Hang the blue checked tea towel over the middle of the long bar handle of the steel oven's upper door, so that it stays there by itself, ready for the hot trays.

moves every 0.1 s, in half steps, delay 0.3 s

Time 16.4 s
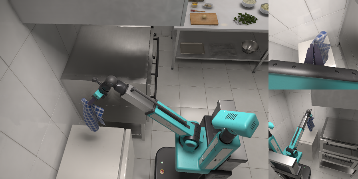C554 R408785437434574489533543584003e473746441

R503414576483510508500
R508416578483510510500
R510418579485510510500
R514422583485512510500
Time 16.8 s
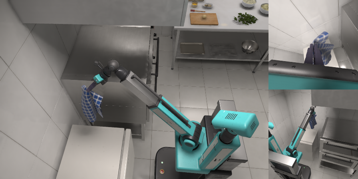C554 R408766452429569484536555576003e475733457

R517424587485512512500
R523430588485514512500
R525434590485514512500
R530440593487514512500
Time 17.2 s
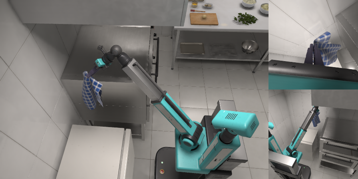C554 R411749469423562483538565566003e481722474

R534446597487516512500
R540454598487516510500
R545460599489516509500
R549466599491518509500
